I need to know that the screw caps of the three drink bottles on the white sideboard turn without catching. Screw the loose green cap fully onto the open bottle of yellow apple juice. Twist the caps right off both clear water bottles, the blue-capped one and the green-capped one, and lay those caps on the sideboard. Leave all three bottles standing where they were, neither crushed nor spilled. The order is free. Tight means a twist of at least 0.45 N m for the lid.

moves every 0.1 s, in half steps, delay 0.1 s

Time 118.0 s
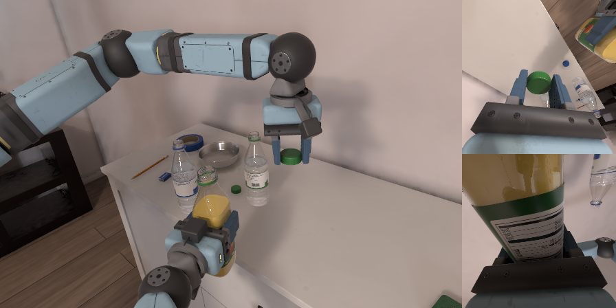C528 R488593369540500592408500540060e472588227 L521568377500600500400500506039e437524431

L412452468499480502500
L404470465499480502500e458478524
L402484465499482502500
L408496466499484502500
L420506473499484502500
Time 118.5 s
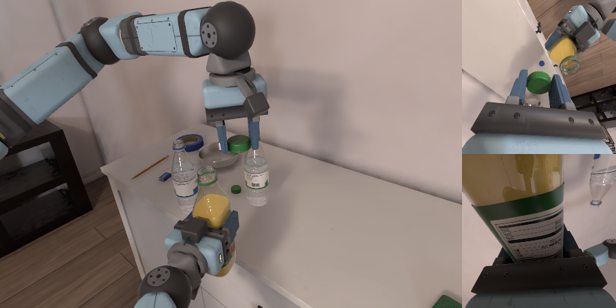C528 R488593369540500592408500540060e472588227 L497557368501600500401501488039e425518438

L449516483499480502500
L476522490499478502500
L491518495499486502500
hold
hold
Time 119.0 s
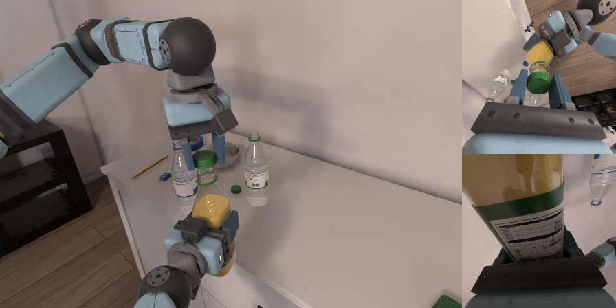C528 R488593369540500592408500540060e472588227 L485561364500600500404500472039e422519441

hold
hold
hold
L501504498
L501508496
